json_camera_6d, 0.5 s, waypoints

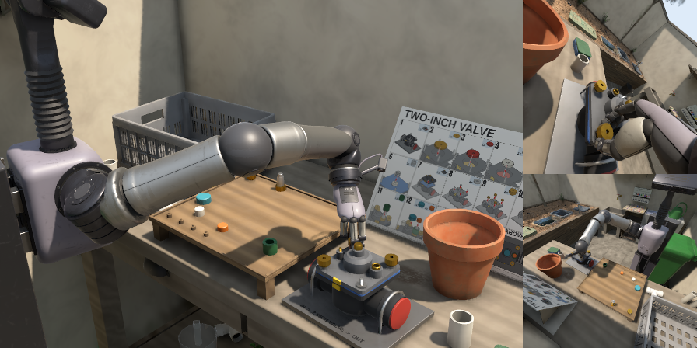R 186 135 1231, 4 91 42, 2 42 -91, 19, tips 11 23 104, 20 55 105, 5 55 105, -8 34 50. Base. Camera 768, -4 -91 -42
{"arm": {"position": [0.186, 0.135, 1.231], "rotation": [0.999, -0.049, 0.004, 0.025, 0.422, -0.906], "gripper": 0.019, "thumb": [0.011, 0.023, 0.104], "index": [0.020, 0.055, 0.105], "middle": [0.005, 0.055, 0.105], "ring": [-0.008, 0.034, 0.050]}, "base": [0.000, 0.000, 0.000]}

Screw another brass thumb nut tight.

{"arm": {"position": [0.185, 0.135, 1.231], "rotation": [0.785, -0.290, 0.548, 0.619, 0.312, -0.721], "gripper": 0.026, "thumb": [0.012, 0.020, 0.104], "index": [0.020, 0.058, 0.105], "middle": [0.005, 0.059, 0.105], "ring": [-0.008, 0.034, 0.050]}, "base": [0.000, 0.000, 0.000]}
